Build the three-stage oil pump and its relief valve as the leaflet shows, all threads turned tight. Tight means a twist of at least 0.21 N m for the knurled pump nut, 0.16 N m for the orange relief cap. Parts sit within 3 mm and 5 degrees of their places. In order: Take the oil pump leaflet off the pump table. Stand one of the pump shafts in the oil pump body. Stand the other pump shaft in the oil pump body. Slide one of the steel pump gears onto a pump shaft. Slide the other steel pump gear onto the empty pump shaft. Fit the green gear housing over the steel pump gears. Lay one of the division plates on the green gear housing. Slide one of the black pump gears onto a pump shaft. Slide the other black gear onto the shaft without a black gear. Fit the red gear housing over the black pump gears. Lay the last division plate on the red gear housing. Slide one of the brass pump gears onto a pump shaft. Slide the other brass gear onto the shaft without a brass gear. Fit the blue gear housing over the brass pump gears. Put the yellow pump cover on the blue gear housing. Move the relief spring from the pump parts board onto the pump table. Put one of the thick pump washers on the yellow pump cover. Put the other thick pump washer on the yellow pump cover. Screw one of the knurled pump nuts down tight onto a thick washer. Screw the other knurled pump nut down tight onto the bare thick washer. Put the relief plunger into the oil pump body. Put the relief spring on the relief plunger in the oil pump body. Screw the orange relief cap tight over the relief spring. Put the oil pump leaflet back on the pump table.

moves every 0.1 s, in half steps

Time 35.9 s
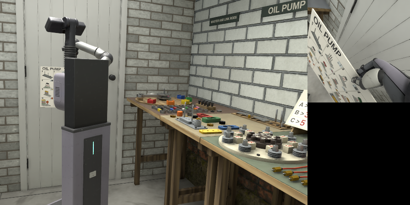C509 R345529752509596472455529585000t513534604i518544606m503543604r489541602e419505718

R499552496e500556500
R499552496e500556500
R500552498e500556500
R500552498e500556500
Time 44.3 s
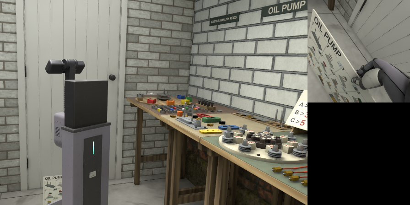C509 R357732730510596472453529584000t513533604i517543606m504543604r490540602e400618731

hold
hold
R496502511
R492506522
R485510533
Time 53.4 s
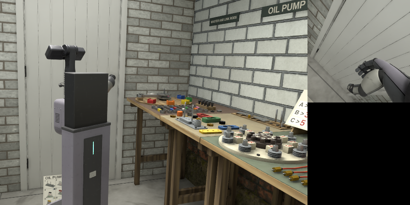C509 R341587759500600500464500593036t513515604i518564605m504564605r490564602e423544719

R500442498e500444500
R500442498e500444500
R500444498e500446502
R500440498e500444500
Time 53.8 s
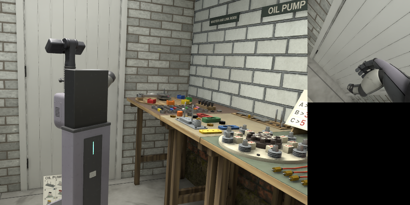C509 R341578759500600500464500593036t513515604i518564605m504564605r490564602e423536719

R500446498e500446502
R500442498e500444500
R500442498e500444500
R498442498e500444500
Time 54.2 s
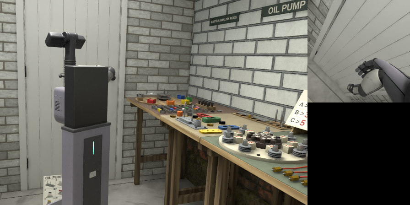C509 R341569759500600500464500593036t513515604i518564605m504564605r490564602e423527719

R498442498e500444500
R498442498e500444500
R500444498e500444500
R500444498e502444500
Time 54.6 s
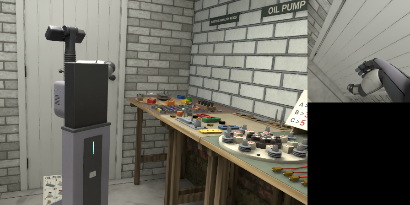C509 R341561759500600500464500593036t513515604i518564605m504564605r490564602e423518719

R500444498e502446502
R500442498e502444502
R500440498e500442500
R500442498e500442500
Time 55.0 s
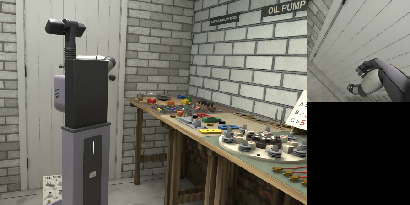C509 R341552759500600500464500593036t513515604i518564605m504564605r490564602e423510719

R500442498e500442500
R500440498e500442500
R500442498e500444500
R500442498e500446500
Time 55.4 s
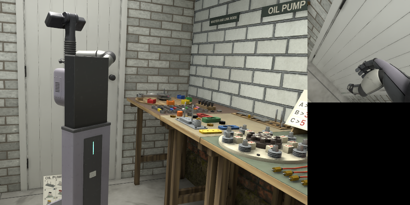C509 R341543759500600500464500593036t513515604i518564605m504564605r490564602e423501719

R500444498e500448502
R498442498e500444502
R498440498e500442500
R500440498e500442500
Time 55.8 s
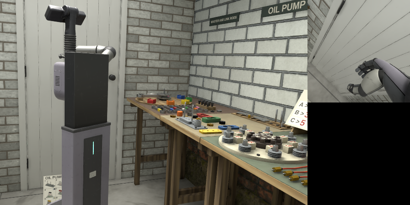C509 R341534759500600500464500593036t513515604i518564605m504564605r490564602e423492719

R500442498e502442500
R500444498e502444502
R500452498e503446504
R500460498e500454502
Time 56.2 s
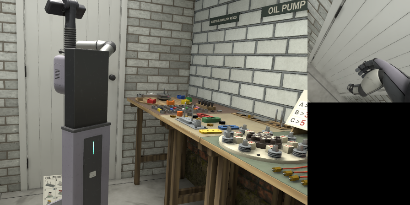C509 R341526759500600500464500593036t513515604i518564605m504564605r490564602e423483720

R500470498e500466502
R500480498
hold
hold
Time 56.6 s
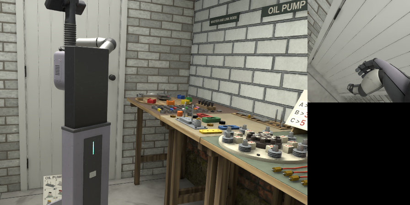C509 R341523759500600500464500593036t513515604i518564605m504564605r490564602e423479720

hold
hold
B499498496
B496494489
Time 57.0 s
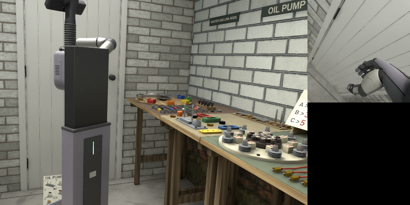C509 R341522759500600500464500593036t513515604i518564605m504564605r490564602e424479720

B493490481
B490486473
B487482465
B484477458
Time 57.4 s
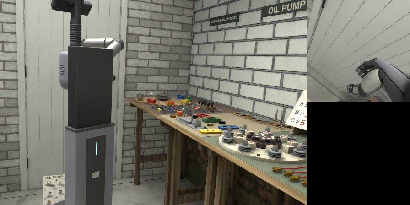C509 R362522766501600500473500596036t513515604i518564605m504564605r490564602e438479719

B482474451
B479471444
B477469438
B474466433
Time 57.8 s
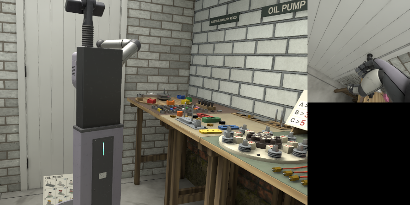C509 R402522773500600500489500599036t513515604i518564605m504564605r490564602e467479715

B472463428
B471461424
B470460420
B468459417
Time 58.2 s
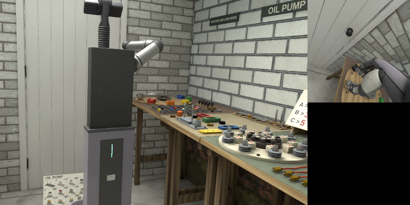C509 R456523772500600500512500599036t513515604i518564605m504564605r490564602e506479701

B467458415
B467457415
B466457414
B466457414
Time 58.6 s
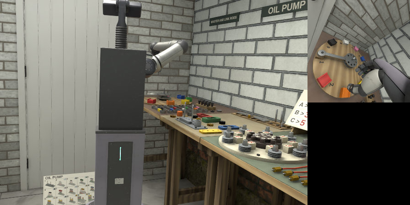C509 R515523756500600500537500593036t513515604i518564605m504564605r490564602e544479675

B467457416
B469458418
R496498499 B469460420
B470462423
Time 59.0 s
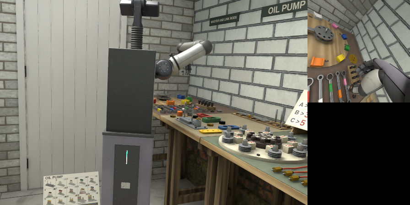C509 R565523728500600500558500582036t513515604i518564605m504564605r490564602e575479642

B472464428
B475466433
B477468438
B479471443
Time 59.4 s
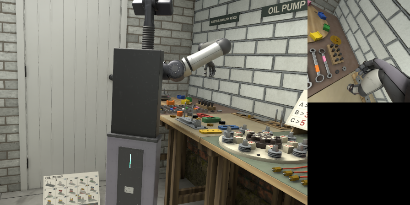C509 R599522697500600500572500569036t513515604i518564605m504564605r490564602e593479609

B481474450
B484478457
B487482465
B490486472
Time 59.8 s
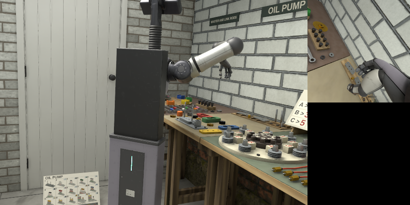C509 R617522674500600500580500560036t513515604i518564605m504564605r490564602e601479586

B493490480
B496494488
hold
hold
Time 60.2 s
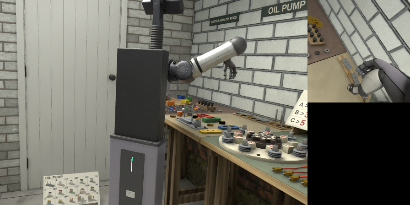C509 R621522668500600500582500557036t513515604i518564605m504564605r490564602e603479579

hold
hold
hold
hold
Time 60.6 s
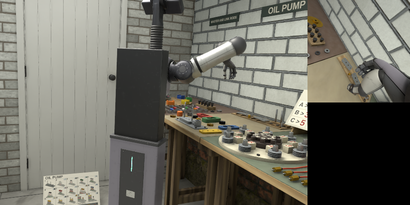C509 R621522669500600500582500557036t513515604i518564605m504564605r490564602e603479579

hold
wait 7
R504504501500500502500
R519512503499498506500
R541528505498498513500
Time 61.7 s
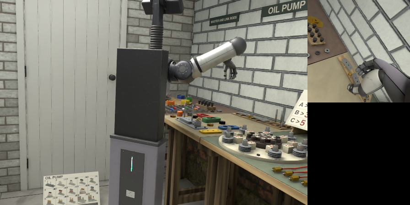C509 R622523669499600500582501557036t513515604i518564605m504564605r490564602e603479579

R568544506497496517500
R598562503498496521500
R625578494500496520500
R651590480503498518500e523544524
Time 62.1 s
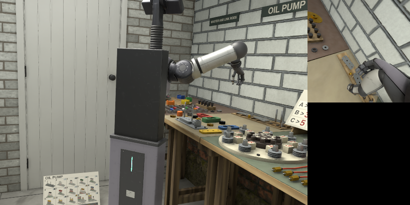C509 R635531670489599498580510559036t513515604i518564605m504564605r490564602e606484582

R670598460506502511500e522548523
R684596437507504503500e520550521
R688592416507508493500e519554517
R681580397503510483500
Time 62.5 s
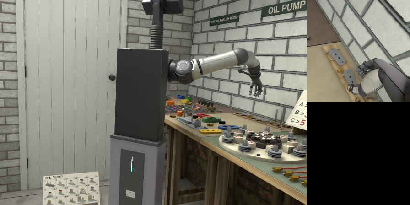C509 R665548661484599501580512558036t513515604i518564605m504564605r490564602e609491586

R665566390500510476500
R639548390497510474500
R607532406496508476500
R571518433497506482500
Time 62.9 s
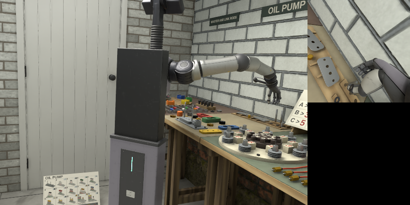C509 R687556645496600501584503554036t513515604i518564605m504564605r490564602e611499586

R540508461
hold
hold
R500498498500500498500
hold
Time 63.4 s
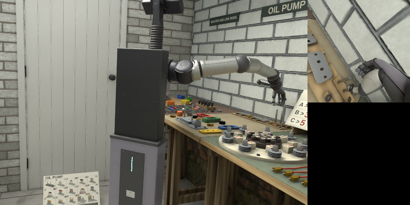C509 R691557642500600500585500553036t513515604i518564605m504564605r490564602e611501586

hold
R507510505t500503500i500497500m500497500r500496500
R516526507500500498500t500505500i500495500m500496500r500495500
R516550507m500496500r500495500
R509570505t500504500i500495500m500496500r500496500
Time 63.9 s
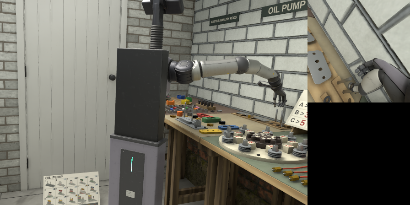C509 R693560643500600500585500553028t513519604i518560605m504560605r490559602e612503590

R502568502t500501500i500498500m500498500
R500554500t501509498i500495499m500498499
R498532498t500502500i500499500m500498500
Rt501511497i500494498m500497499
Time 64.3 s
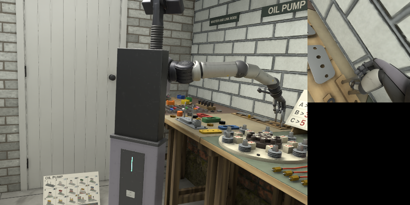C509 R694570643501600500585500553019t513525603i518556605m504557604r490557602e612507592

Rt499498501i500501501m500499501
Rt500507499i500496500m500499500
Rt499495502i500503501m500501501
Ri500502500
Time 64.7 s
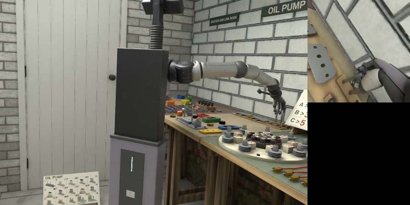C509 R694570643501600500585499553014t513528603i518553605m504556605r490557602e612508592

hold
hold
hold
hold
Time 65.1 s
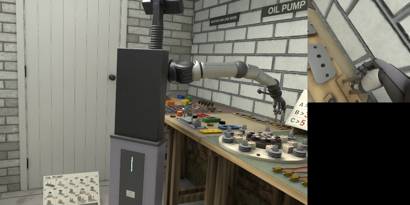C509 R694570643501600500585499553021t512523605i518556605m504557605r490557602e612508592

hold
R496496501
hold
hold
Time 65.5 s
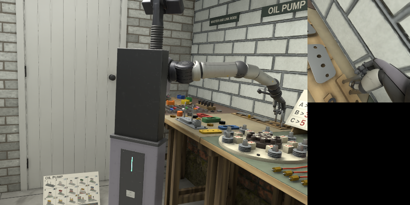C509 R694570643501600500585499553021t512523605i518556605m504557605r490557602e612508592

hold
hold
R496486499
R494478499
